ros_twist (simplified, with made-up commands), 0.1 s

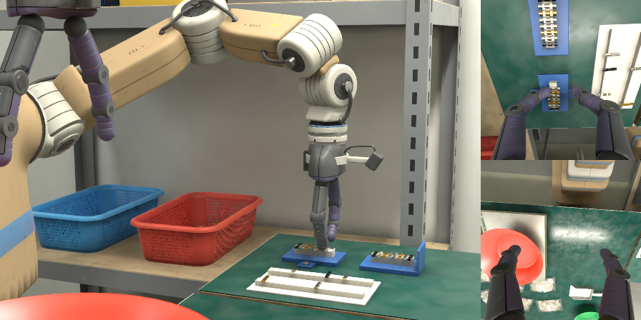R 379 -153 275, 0 0 -100, 0 100 0, 126, tips 0 -74 146, 0 74 147. L 452 440 45, 0 1 -100, -1 -100 -1, 32, tips 0 25 146, 0 -24 147. Base. Camera 742 -669 355, -36 92 -16, 93 36 -1

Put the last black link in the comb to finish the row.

right_twist: {linear: {x: 0.001, y: -0.004, z: -0.001}, angular: {x: 0.00, y: 0.00, z: 0.00}}
right_gripper: {position: 0.126}
right_thumb: {thumb_x: 0.000, thumb_y: 0.000, thumb_z: 0.000}
right_index: {index_x: 0.000, index_y: 0.000, index_z: 0.000}
left_twist: {linear: {x: 0.048, y: -0.175, z: 0.000}, angular: {x: -0.04, y: -0.02, z: 0.16}}
left_gripper: {position: 0.033}
left_thumb: {thumb_x: 0.000, thumb_y: 0.000, thumb_z: 0.000}
left_index: {index_x: 0.000, index_y: 0.000, index_z: 0.000}
cmd_vel: {linear: {x: 0.000, y: 0.000}, angular: {z: 0.00}}
